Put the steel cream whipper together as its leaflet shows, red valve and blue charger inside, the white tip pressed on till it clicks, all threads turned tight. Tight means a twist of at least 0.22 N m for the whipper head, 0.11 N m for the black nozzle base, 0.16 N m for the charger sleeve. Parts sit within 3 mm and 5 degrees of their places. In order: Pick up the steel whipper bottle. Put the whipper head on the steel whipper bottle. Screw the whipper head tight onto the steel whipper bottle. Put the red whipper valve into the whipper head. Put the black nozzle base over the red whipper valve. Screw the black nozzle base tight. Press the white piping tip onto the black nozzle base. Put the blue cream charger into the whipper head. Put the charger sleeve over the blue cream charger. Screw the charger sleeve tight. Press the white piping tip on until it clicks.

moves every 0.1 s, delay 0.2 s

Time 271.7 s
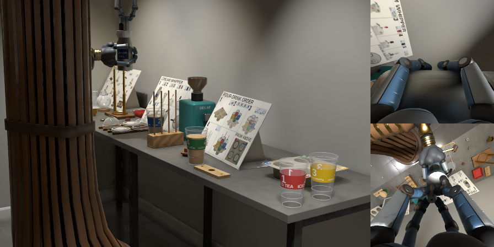C512 R424514937501600501573499569021t500479678i519498678m500520678r478501679e505418877 L433561946595499532477429567035t500532675i521506670m495477670r478492670e387559821

R499499499500544501500e501500499 Lt498481491
R499500499501526501500t501515492i483505490 Lt498481491
Lt498481491
R499499498500501499500t501515492m495481489r519490490 Lt498481491
Lt498481491
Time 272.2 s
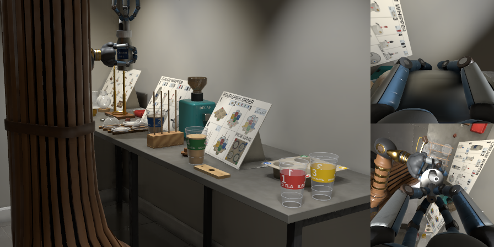C512 R424514937500600501600500497021t500479679i520497678m503520678r479502678e502413875 L433561946595499531477429567035t500532675i521506670m495477670r478492670e387560822

R498499499 Lt498481491
R498499499500501500500t501511494i487504493m496486492r514495493 Lt498481491
Rt500503498i496501498m499496498r504498498e505509503 Lt498481491
R499500499500498500500t500499500i501500500m500501500r499500500e509517506 Lt498481491
R499501499500489500500t500499500i501500500m500501500e515530510 Lt498481491
